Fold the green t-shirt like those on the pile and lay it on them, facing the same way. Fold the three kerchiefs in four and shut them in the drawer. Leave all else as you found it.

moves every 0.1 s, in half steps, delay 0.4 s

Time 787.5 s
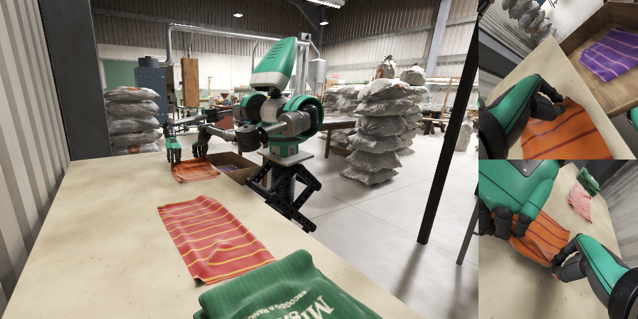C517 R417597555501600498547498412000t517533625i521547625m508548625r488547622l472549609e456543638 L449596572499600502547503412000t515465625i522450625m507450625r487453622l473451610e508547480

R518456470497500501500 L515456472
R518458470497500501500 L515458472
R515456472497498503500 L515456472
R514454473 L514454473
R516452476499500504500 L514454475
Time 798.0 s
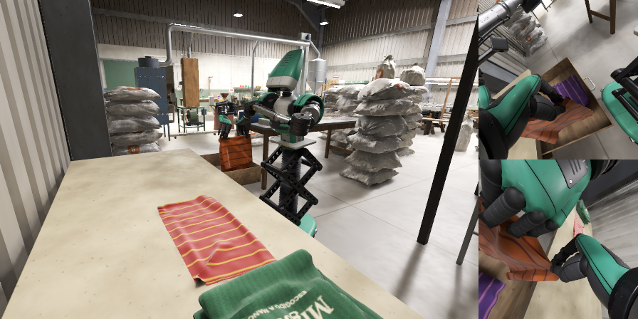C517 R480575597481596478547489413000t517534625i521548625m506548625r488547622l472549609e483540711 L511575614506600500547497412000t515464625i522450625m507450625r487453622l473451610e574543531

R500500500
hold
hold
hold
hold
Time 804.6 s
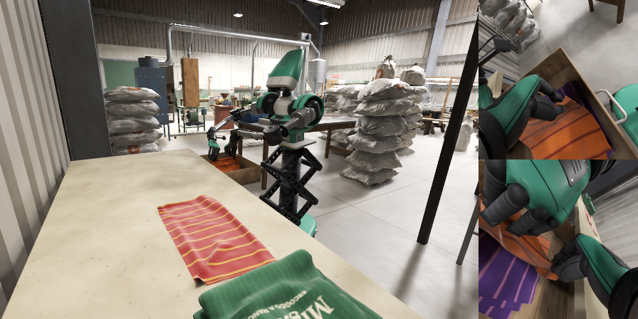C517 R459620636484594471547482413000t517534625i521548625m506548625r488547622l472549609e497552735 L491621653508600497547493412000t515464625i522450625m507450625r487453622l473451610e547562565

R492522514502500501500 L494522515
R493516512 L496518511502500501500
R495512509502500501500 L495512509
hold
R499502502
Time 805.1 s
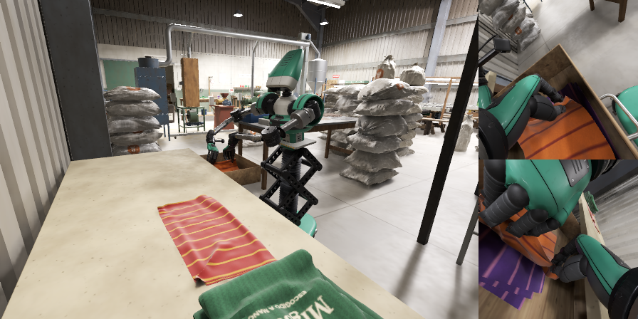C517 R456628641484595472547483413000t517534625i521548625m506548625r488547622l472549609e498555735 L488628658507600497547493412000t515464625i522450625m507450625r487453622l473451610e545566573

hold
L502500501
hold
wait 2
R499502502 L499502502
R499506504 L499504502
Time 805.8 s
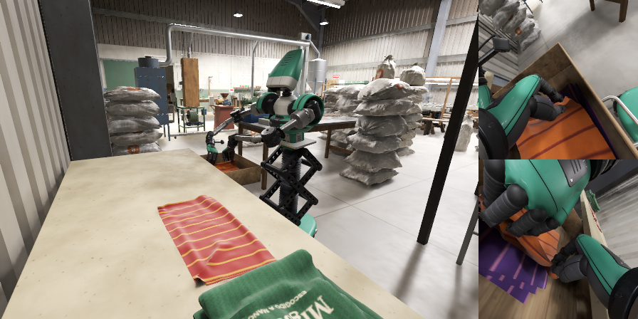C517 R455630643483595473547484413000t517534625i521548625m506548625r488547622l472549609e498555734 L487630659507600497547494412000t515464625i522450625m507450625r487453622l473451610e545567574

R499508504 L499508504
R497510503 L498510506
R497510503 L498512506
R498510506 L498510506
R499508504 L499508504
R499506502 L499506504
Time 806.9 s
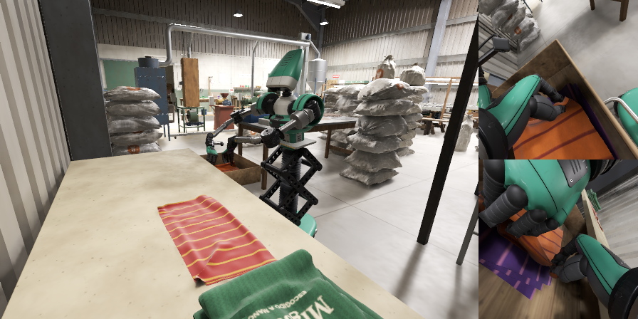C517 R454634645483595473547484413000t517534625i521548625m506548625r488547622l472549609e498557734 L486634661507600497547494412000t515464625i522450625m507450625r487453622l473451610e545568577

R499498502t501519493i499502500m498504499r500508500l498509501 Lt502482492i499502498m498498498r500489501l498489501
R497498503t499496499i500516501m498514500r499520502l499520501 L499498504t500506498i499485500m498488499r498477502l498480501
R496498505t499487500i500523500m499519500r500522501l500521500 L499498504t500515500i499481500m499483500r500478500l500481500
R499498504t498480501i500522499m500516499r500514500 L499498504t500520501i499481499m499484500r501486499l501489499
R499500504t499488501i500512499m500512500r501508498l501507499 L497500503t500513501m499487501l501493499
R499500504i500503500r500504499l501504499 L497500503t500504500i500496500m500494500r501498499l501494499
R499498504 L499498504
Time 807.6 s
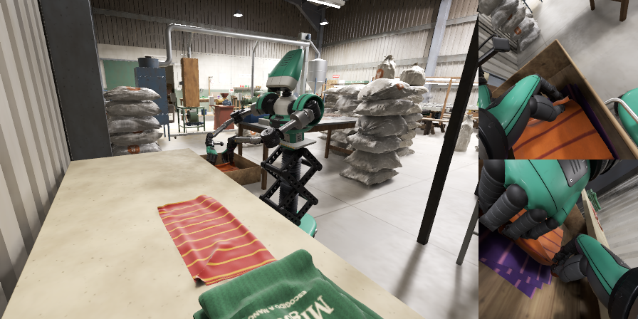C517 R454633645483595473547484413006t516537623i521557626m504557625r487560623l470563611e498557734 L486634662507600498547494412005t515463623i521442626m505443624r486437623l471437611e545568578

R499498504t500501500 L500498504
R499498504 L499498504
R498498506 L499498504
L499498504
R499500502
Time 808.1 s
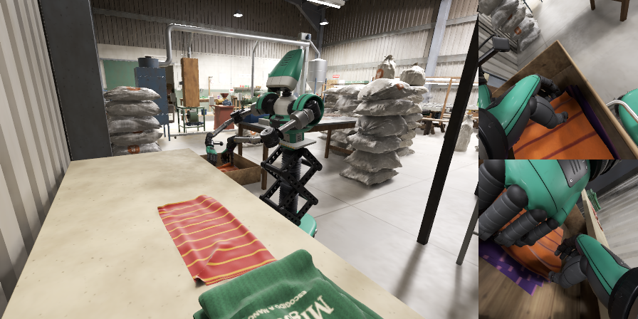C517 R453633646483595473547484413037t515521624i521573625m504572625r487573622l472575609e498556734 L485634663507600497547494412037t515479624i521427625m504427625r488427621l472425609e545568579

hold
hold
hold
R499486502502500501500 L499488502502500501500
R499474502506500502500 L499474504
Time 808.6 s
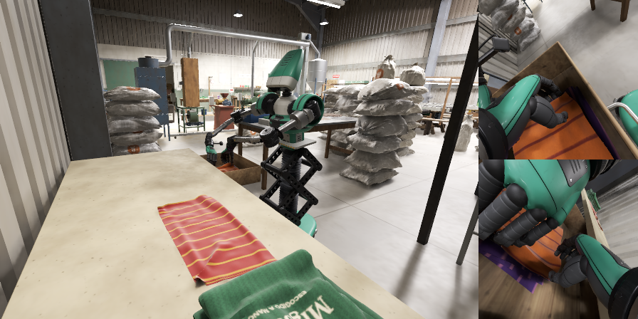C517 R453633647483595473547484413036t515521624i521572625m504572625r487573622l472575609e498556735 L485634664507600497547494412036t515479624i521427626m504427625r488427621l473425609e544568580

R499460502507500505500 L499460502504500501500
R500450500507500505500 L500452500505500504500
R503442499506500502500 L501444496
R505438493506500502500 L502438494504500501500
R504436491506500502500 L505436493
R506438489504500501500 L506438489502500501500
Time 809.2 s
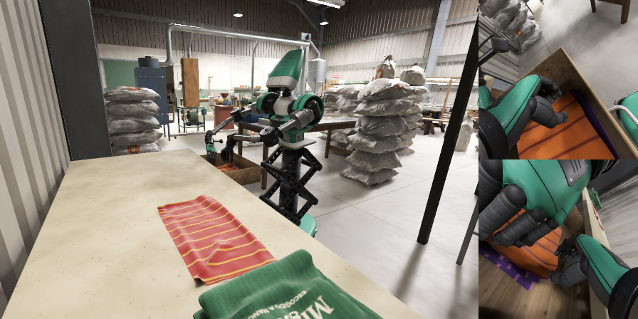C517 R453627647481595477547488413036t515521624i521572625m504573625r487573622l472575609e498552737 L485627664506600500547497412036t515479624i521427626m504427625r488427621l473425609e544566577

R507440488504500500500 L507440488502500501500
R508444484507500494500e488480491 L511442483501500503500
R509446476508500490500 L516444476
R511446472508500490500 L521446467500500504500
R514450469509500488500 L528450461
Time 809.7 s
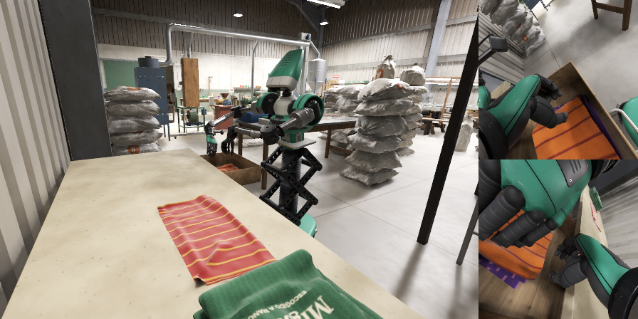C517 R454610646479596481547493412036t515521624i521572625m504573625r487573622l472575609e498546739 L486611662504600503547500412036t515479624i521427626m504427625r488427621l473425609e543561571

R515454465509500488500 L529454458499500504500
R513464464511500489500 L530464456
R513474466509500488500 L528472455499500502500e526484454
R515482467505500491500 L529482453
R515486467505500493500 L529488451
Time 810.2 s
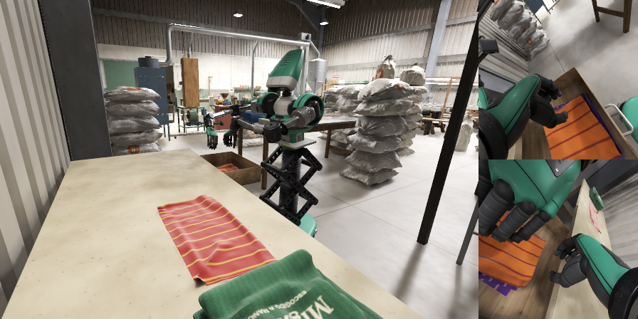C517 R457596639488599489547496412036t515521624i521572625m504573625r487573622l472575609e493543733 L491596654500600503547503412036t515479624i521427626m504427625r488427621l473425609e547556559

R514490469504498495500 L530490449
R512492468502500494500 L531492447
R511494470502500494500 L530494449
R511494472502500494500 L526496454
R509496478501500496500 L521496463
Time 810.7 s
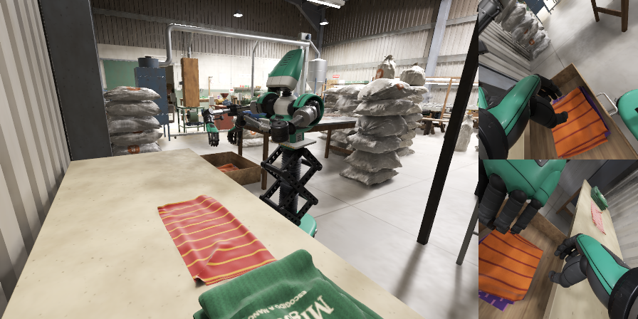C517 R461590630496600495547498412036t515521624i521572625m504573625r487573622l472575609e488543724 L499590641498600503547503412036t515479624i521427626m504427625r488427621l473425609e556554547

R506498483501500498500 L517498472
L510500485
hold
hold
R500500500
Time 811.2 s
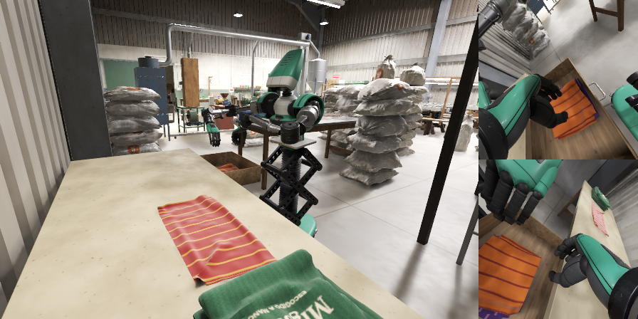C517 R464589623501600497547497412036t515521624i521572625m504573625r487573622l472575609e486543718 L505589629499600503547503412036t515479624i521427626m504427625r488427621l473425609e566553538

hold
B502506500
B505517500
B508530500
L502500488 B511541500
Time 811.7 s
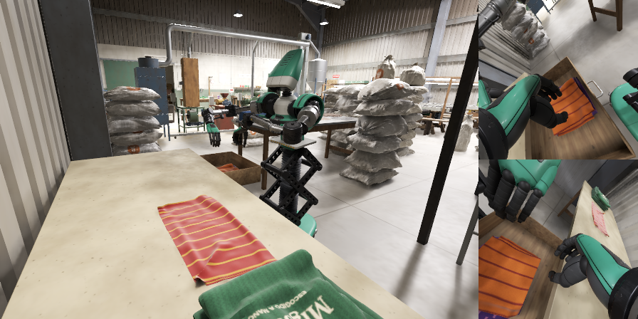C517 R464589622501600497547497412036t515521624i521572625m504573625r487573622l472575609e486543718 L506589628499600502547503412036t515479624i521427626m504427625r488427621l473425609e567553538

B514550500
B516556500
B516559500
B517560500
B517559500
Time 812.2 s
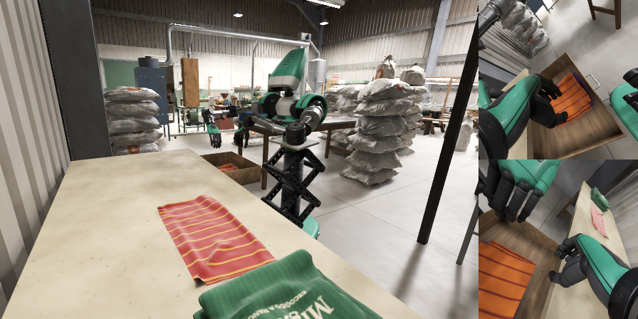C517 R467589608501600497547497412036t515521624i521572625m504573625r487573622l472575609e490543700 L510589613499600502547502412036t515479624i521427626m504427625r488427621l473425609e571553520

B515556500
B513549501
B511540501
B508528500
B504516500
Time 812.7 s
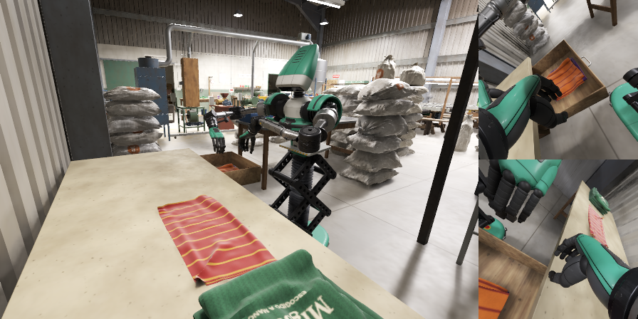C517 R474589575501600498547497412036t515521624i521572625m504573625r487573622l472575609e497543668 L517589580499600503547503412036t515479624i521427626m504427625r488427621l473425609e578553488

B502506500
B504503500
B508505500
B512509500
B517513500
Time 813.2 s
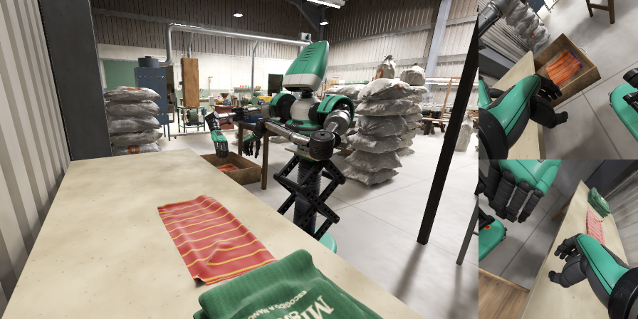C517 R478589558501600498547498412036t515521624i521572625m504573625r487573622l472575609e500543654 L520589563499600503547503412036t515479624i521427626m504427625r488427621l473425609e581553474

B521516500
B524518500
B527521500
B531523500
B534525500
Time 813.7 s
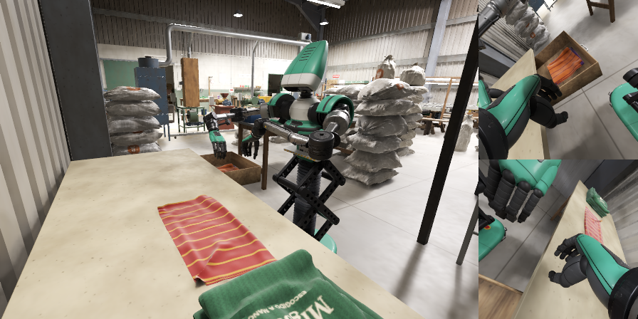C517 R475589552501600497547497412036t515521624i521572625m504573625r487573622l472575609e496543646 L517589557499600502547503412036t515479624i521427626m504427625r488427621l473425609e577553466

B536527500
B538529500
B539530500
B540531500
B540531500
